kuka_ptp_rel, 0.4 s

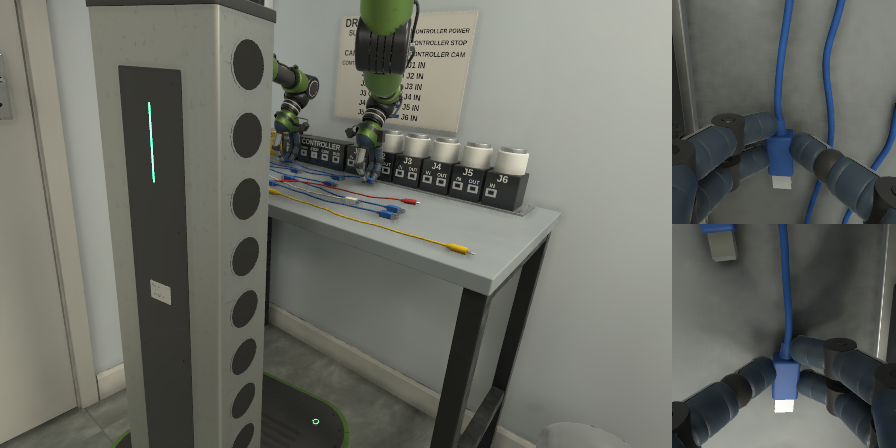R joints -18 12 70 18 -115 32, 457 -76 844, 5 -3 -100, 98 -19 6, 8, tips 0 -13 144, 12 12 146, -12 13 146. L joints 0 18 63 -10 -115 -10, 517 243 845, 9 5 -99, -98 19 -8, 8, tips 0 12 144, 12 -12 146, -12 -15 147. Torso joints 771. Base. Camera -561 -492 1062, 85 42 -32, 46 -88 8

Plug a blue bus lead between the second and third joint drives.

R: PTP_REL {A1 2.43, A2 -13.13, A3 23.16, A4 -8.07, A5 0.31, A6 -14.02}
R: GRIP(0.0)
R: SET_thumb({thumb_x 0.0, thumb_y -0.8, thumb_z 1.3})
R: SET_index({index_x 0.0, index_y 0.3, index_z 0.8})
R: SET_middle({middle_x 0.0, middle_y 1.6, middle_z 1.0})
L: PTP_REL {A1 -8.69, A2 -11.48, A3 21.86, A4 -4.59, A5 1.18, A6 -7.24}
L: GRIP(0.0)
